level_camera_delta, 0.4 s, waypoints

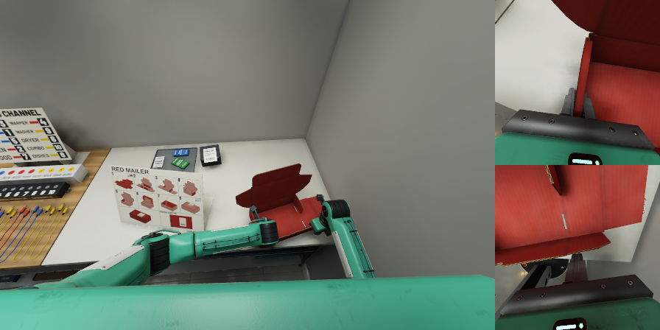R 310 789 286, 0 100 0, 95 0 31, 0. L 33 826 314, -18 90 40, 95 6 31, 12. Base. Head -2 49. Camera 851, 0 76 65, 100 0 0

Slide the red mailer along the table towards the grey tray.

R428500490500503500501 L427503499501503504497 B500500500 E501500
